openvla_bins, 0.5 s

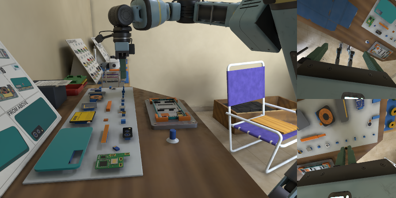R -95 -91 791, 1 96 30, -10 -29 95, 9. L 92 -126 208, 1 96 30, -35 -27 90, 110. Base. Camera 226, -1 -96 -30

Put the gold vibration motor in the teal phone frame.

129 124 128 128 129 128 18 128 128 128 128 128 128 255 128 128 128
